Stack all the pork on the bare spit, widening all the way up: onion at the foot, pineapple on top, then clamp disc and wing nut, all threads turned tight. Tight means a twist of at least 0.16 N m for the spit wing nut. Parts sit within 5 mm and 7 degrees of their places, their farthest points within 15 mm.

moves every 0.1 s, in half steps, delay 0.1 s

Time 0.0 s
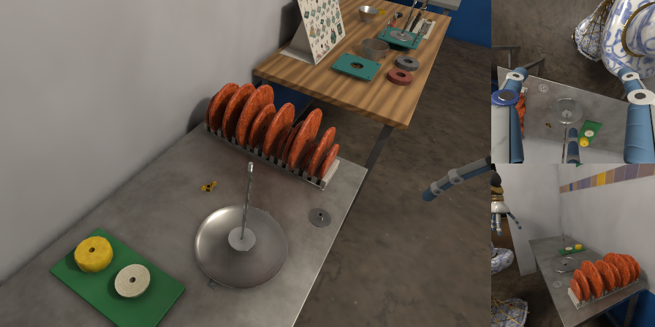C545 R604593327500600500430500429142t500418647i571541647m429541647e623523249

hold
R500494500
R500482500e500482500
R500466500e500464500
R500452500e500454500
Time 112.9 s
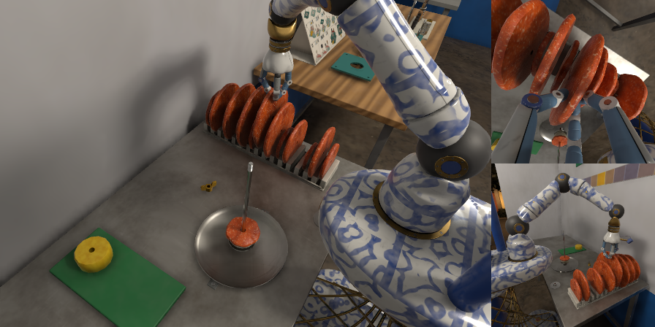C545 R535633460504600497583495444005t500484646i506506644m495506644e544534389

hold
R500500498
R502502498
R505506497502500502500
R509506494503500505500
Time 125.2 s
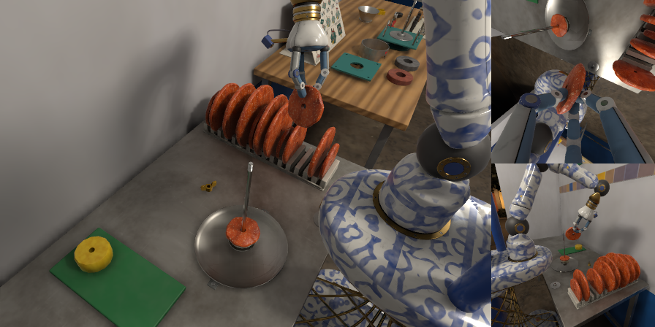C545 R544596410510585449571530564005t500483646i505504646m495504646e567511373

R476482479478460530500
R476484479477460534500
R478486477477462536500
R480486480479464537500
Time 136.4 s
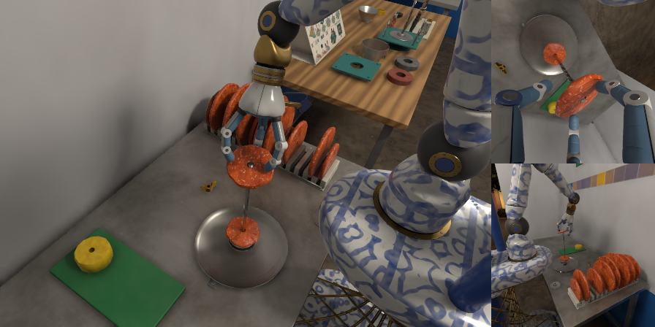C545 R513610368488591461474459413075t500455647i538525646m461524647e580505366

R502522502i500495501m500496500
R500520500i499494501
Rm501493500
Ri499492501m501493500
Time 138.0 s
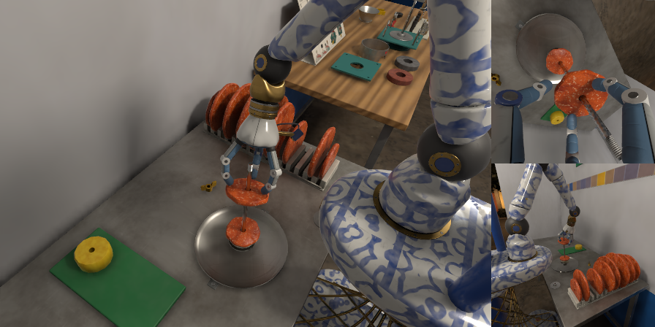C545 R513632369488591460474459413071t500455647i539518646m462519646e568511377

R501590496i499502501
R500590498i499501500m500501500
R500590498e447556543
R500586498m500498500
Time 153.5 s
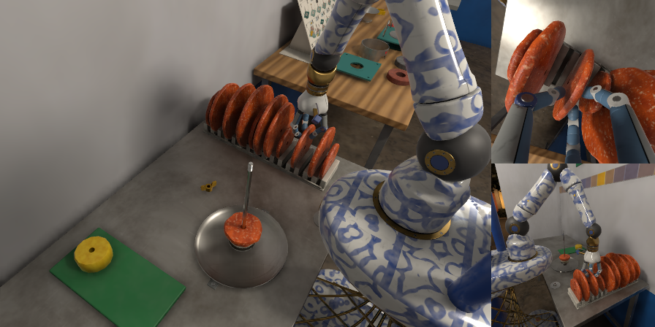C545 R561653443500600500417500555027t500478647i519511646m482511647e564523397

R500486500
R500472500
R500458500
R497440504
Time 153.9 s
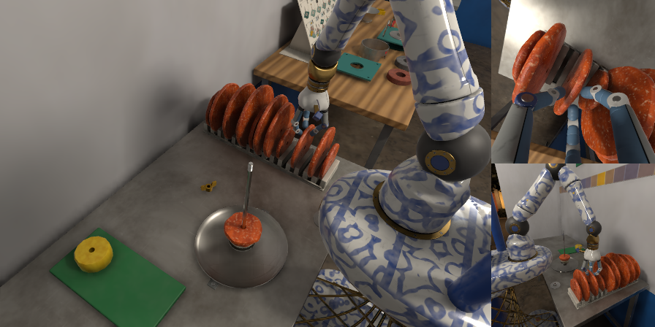C545 R561649443500600500417500555028t500478647i519511647m481511647e565522396

R492428509t500501500i499499500m501499500
R482418519
R470414529
R453418542e491496482
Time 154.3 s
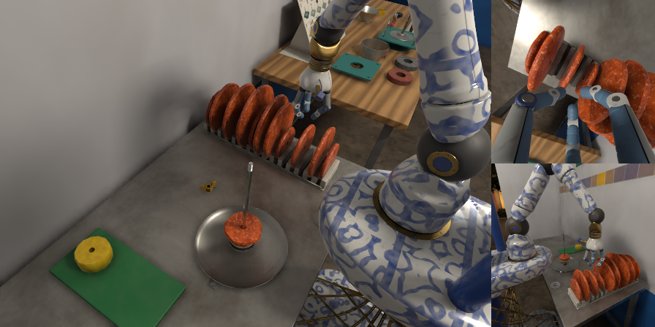C545 R558634446500600500417500555026t500479647i518510647m482510647e568516388

R439428549
R426444553
R418454555m500501500
R413466558
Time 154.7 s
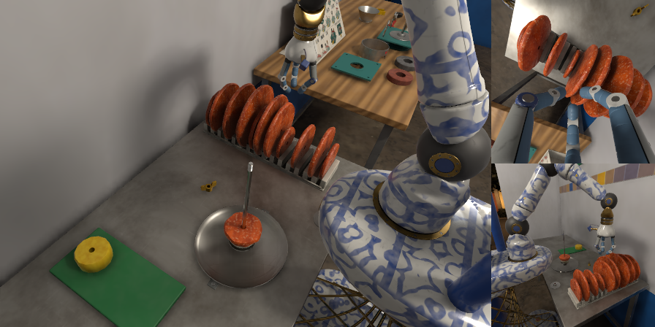C545 R545619456500600500417500555025t500479647i518510647m482510647e565517387

R411476558
R410488556
R406500553
R411518550
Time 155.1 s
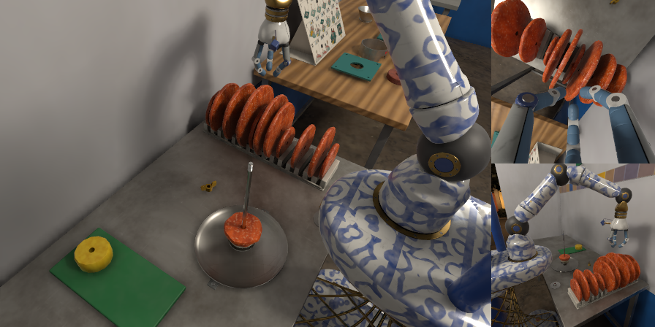C545 R527615468501600499417501555026t500479647i518510647m482511647e556527395

R418532545
R436538534
R453538523
R475528511
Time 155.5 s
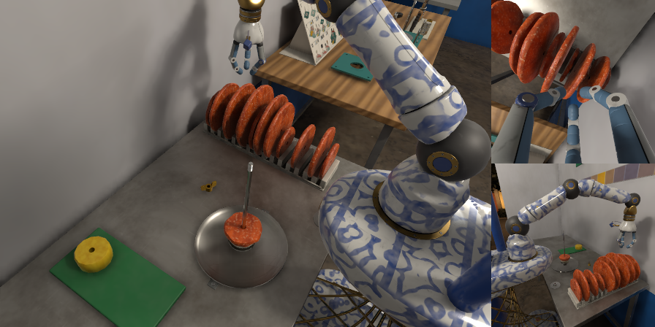C545 R511621476501600499417501555026t500479647i518510647m482511647e548543405

R491516504
R498506502
hold
hold
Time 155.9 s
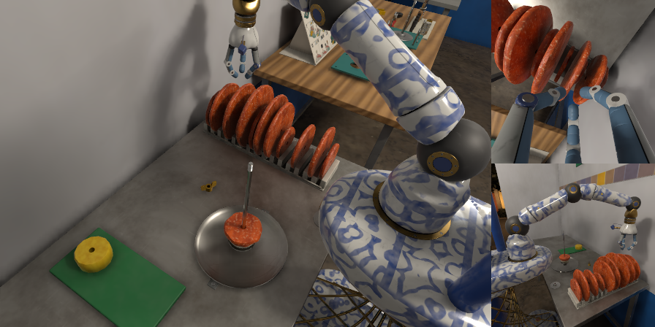C545 R509624477500600500417500555026t500479647i518510647m482511647e547547407

hold
hold
R500504502
R502510502
R501522504
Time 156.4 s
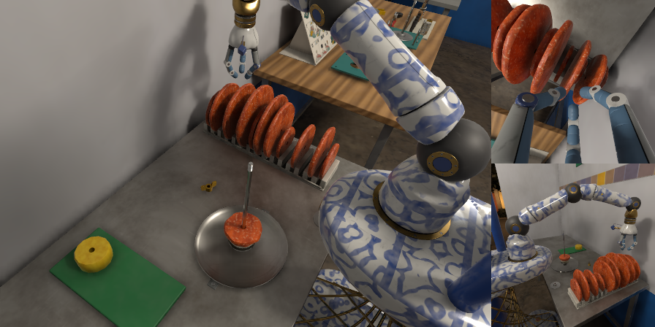C545 R509624478500600500417500555026t500479647i518510647m482511647e547547407

R501534504
R502544502
R502550500
R500550500
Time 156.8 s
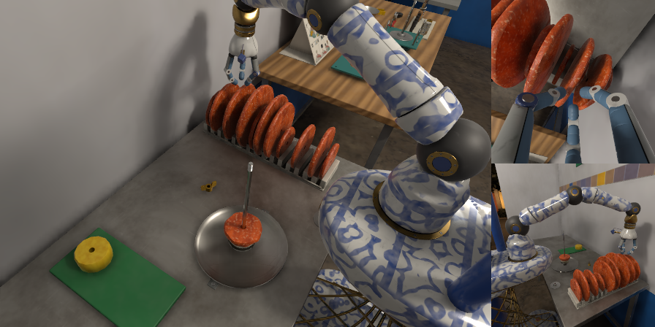C545 R509632478500600500417500555026t500479647i518510647m482511647e546550408

R500546500
R500536500
R500524498
R500514500
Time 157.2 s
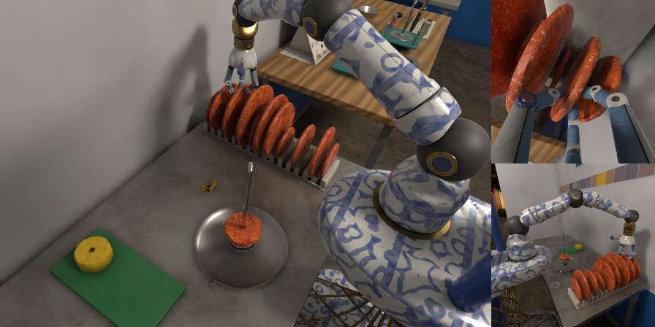C545 R509641478500600500417500555026t500479647i518510647m482511647e545554410

hold
R500502500
Rt500503500i498499500m502498500
Rt500505500i496498500m504497500
Rt500505500i496498500
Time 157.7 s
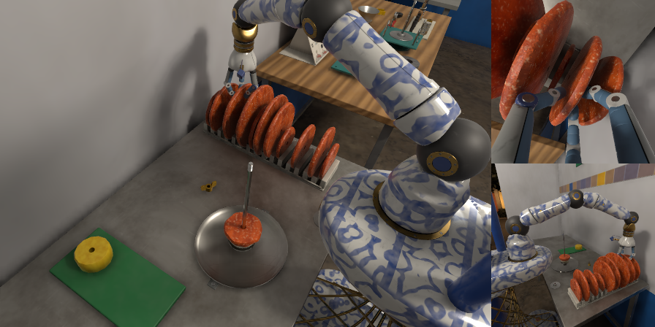C545 R509642478500600500417500555025t500479647i518510647m482511647e545554410

Rt500505500i496498500m504497500
Rt500500499i495497500m505497500
Rt500499500i500499500
Rm506496499
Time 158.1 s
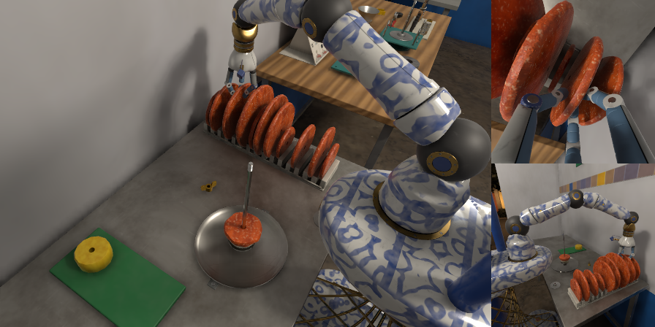C545 R509642478500600500417500555017t500483647i514509647m486508647e545554410

Rm506496499
Rm506496499
Rm506496499
Rt500502499i499500500m504497499
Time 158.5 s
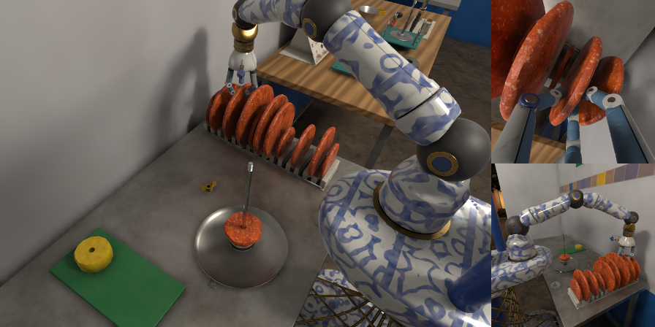C545 R509642478500600500417500555015t500481647i514508647m491506648e545554410

Rt500512495i488493494m512492492
Rt500520489i477487485m522486482
Rt500526485i472484478m528482474
Ri478486482m524482477
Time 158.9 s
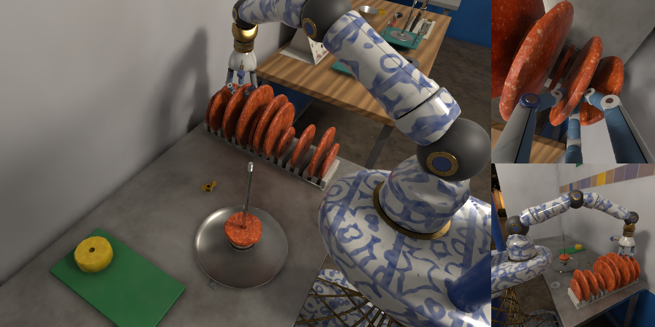C545 R509643478500600500417500555007t500483647i508506644m496505646e545554410

Ri479486483
Ri477486481m523482478
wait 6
R500496500i478486482m523481479
hold
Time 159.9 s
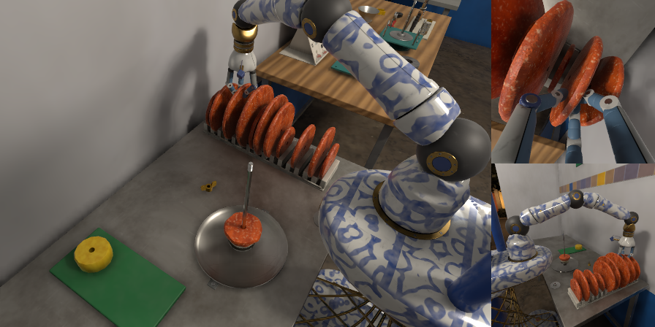C545 R509643478500600500417500555005t500484646i507505644m496505645e545555410

R500494500
hold
hold
hold
R500492498
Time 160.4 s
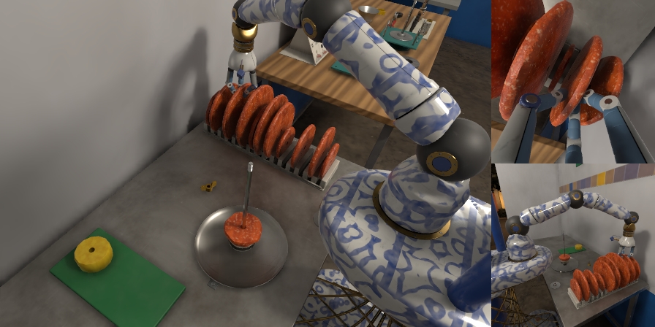C545 R509642478500600500417500555005t500484646i507505644m496505645e545554410

R500486498m522480479e497494493
R500474500e497492493
R500464500
R502450500
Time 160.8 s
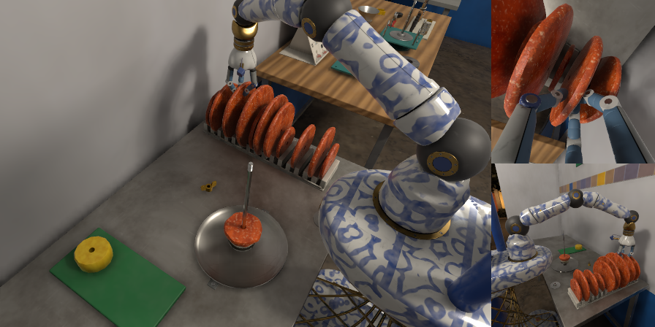C545 R509640478500600500416500555005t500484646i507505644m496505645e544554409

R502438500
R500422500
R500408500
R503394496
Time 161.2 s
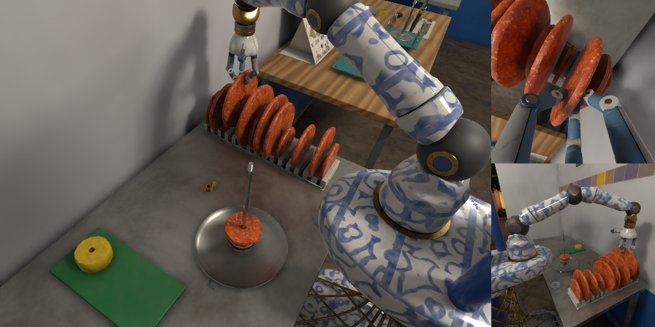C545 R509628478500600500417500555005t500483646i507505643m496505645e546549408

R505382495
R509378487
R516380479
R525386466t500525485m521479479
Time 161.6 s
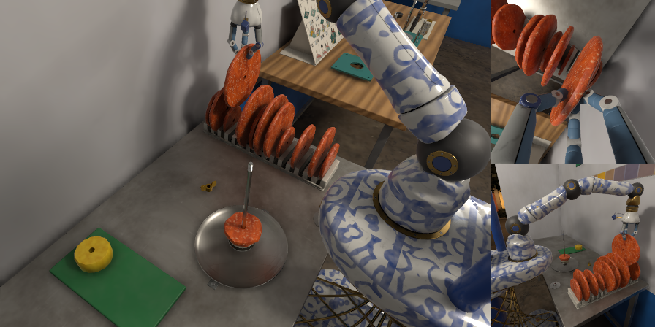C545 R510605477500600500417500555005t500483646i507505643m496505645e550542406

R535394458
R546402454
R557410450
R568424446e541430437
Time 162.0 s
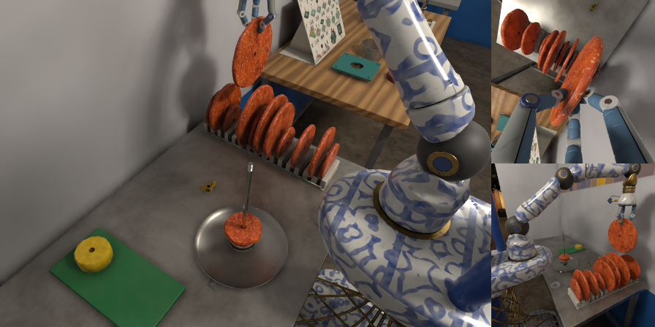C545 R517583469500600500417499555005t500483646i507505643m496505645e556529398

R578436444e550432430
R588458446
R596476446
R598498450t500524486m525483477
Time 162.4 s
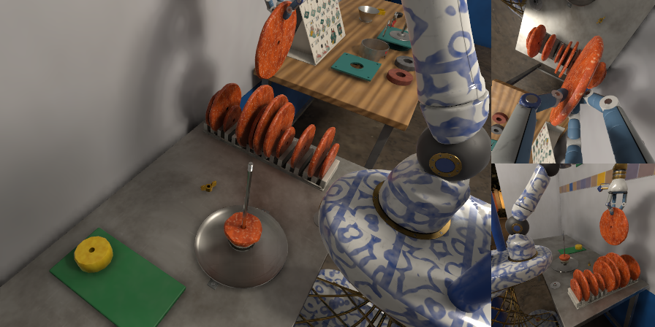C545 R532570458499600500417499555005t500483646i507505643m496505645e567515384

R597518452
R592536457
R587550462
R576562466
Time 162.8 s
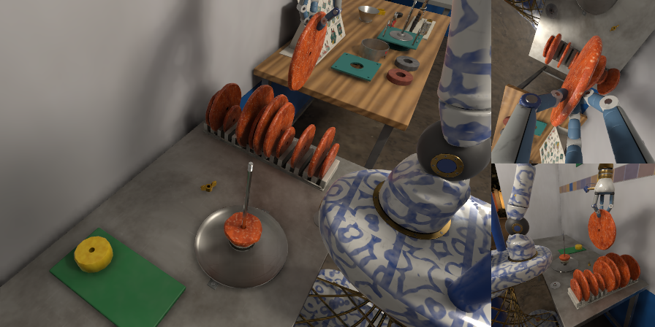C545 R552574448499600500417499555005t500484646i507505643m496505645e582506372

R563566472
R545564476
R530552481
R516532489
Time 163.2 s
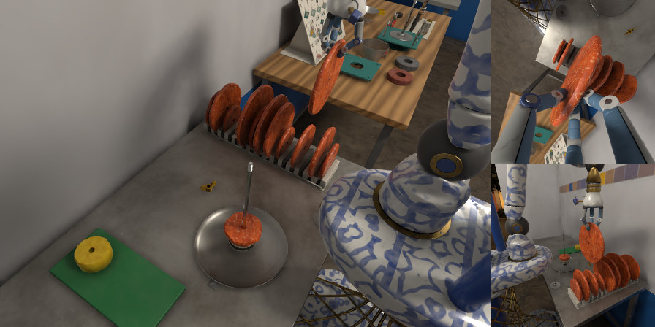C545 R565588441499600500416500555005t500484646i507505643m496505645e590503367

R507516495
hold
hold
hold
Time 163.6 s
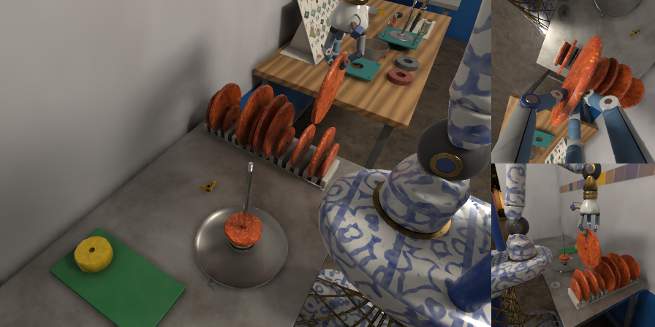C545 R568593440500600500417500555005t500484646i507505643m496505645e590503367

hold
hold
hold
R500498500
hold
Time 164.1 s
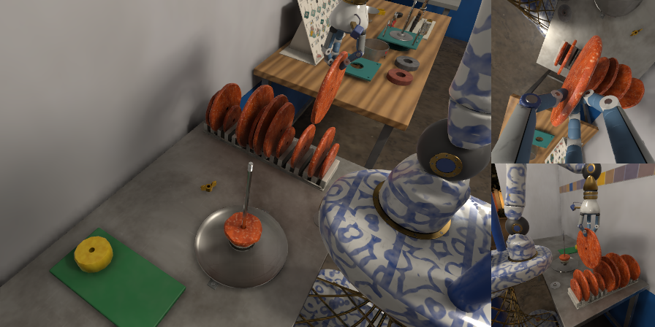C545 R567593440500600500417500555005t500484646i507505643m496505645e590503367

hold
R500498500
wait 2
R503508496
R503522494500502500500
R503540494500504500500
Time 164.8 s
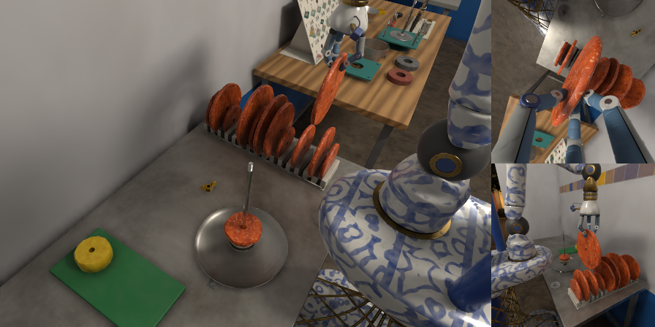C545 R568595440500600500417500555005t500484646i507505643m496505645e590503367

R503552496
R502562498
R500564500
R500564500
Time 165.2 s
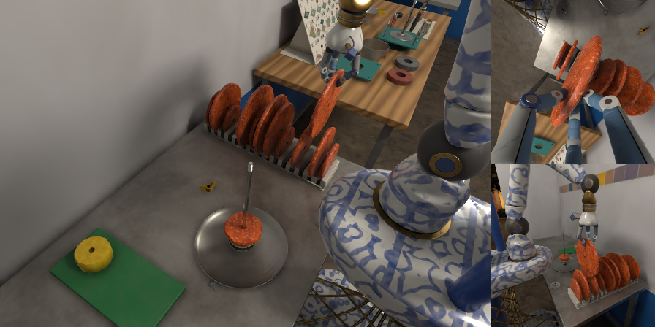C545 R568607439500600500418500557005t500484646i507505643m496505645e587504370

R500562500
R500562498
R498562500
R497556504498500498500
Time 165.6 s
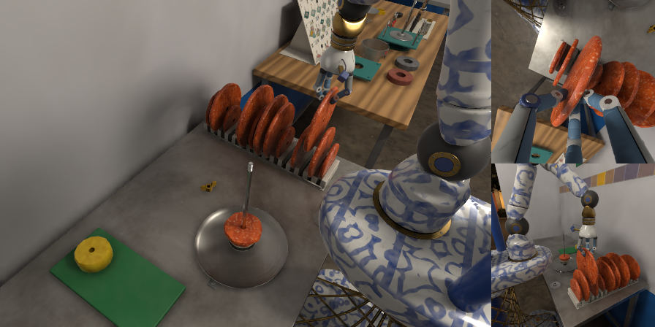C545 R568620439500600500418500557005t500484646i507505643m496505645e581507376

R493548505497500493500
R489538506496500491500
R489530506494500491500
R491522504e468520518
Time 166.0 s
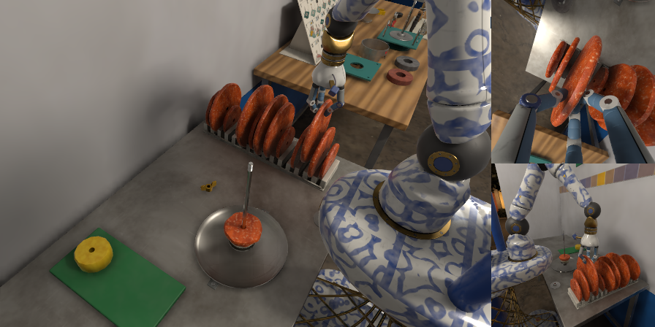C545 R566631440505600497418506557005t500484646i507505643m496505645e573512383

R495518503498500498500e477514512
R498510500e489508506
R502506500e497504504
Re500502502
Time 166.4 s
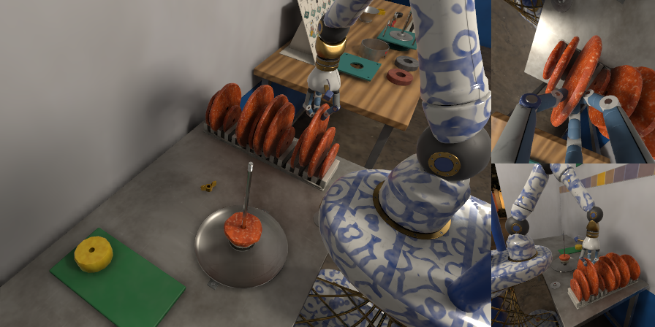C545 R566634441507600495418508556005t500484646i507505643m496505645e568515386

hold
R500500500
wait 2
R498500502
R493500505502500502500
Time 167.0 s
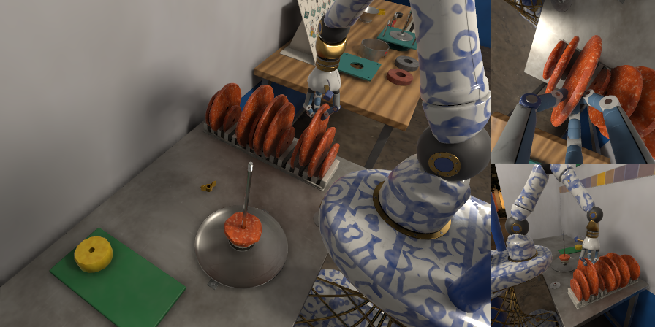C545 R566634441507600496418508556005t500484646i507505643m497505645e568515386

R486500507503500505500
R482500511503500505500
R484496511503500505500
R486496509503500505500
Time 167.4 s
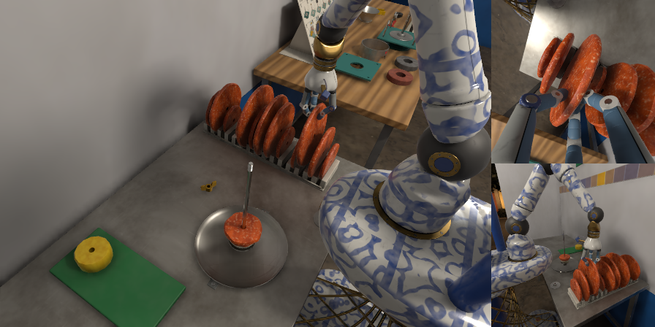C545 R563635442504600497418505557005t500484646i507505644m496505645e568515387

hold
hold
R502498498
R507500495
R512504492502500502500
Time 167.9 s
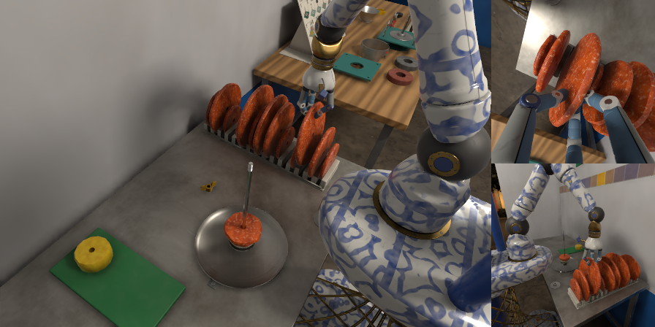C545 R562635443503600498418504557005t500484645i507506644m496506645e568515387

R516506489
R521504488503500505500
R521504486
R519502487502500502500
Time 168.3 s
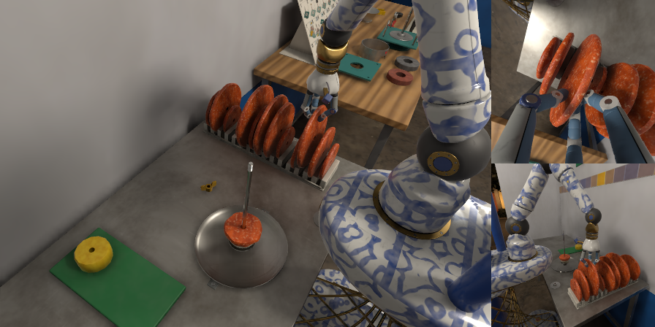C545 R565636441501600499418501557005t500484646i507506644m497506645e570514387

R512502492
hold
hold
hold
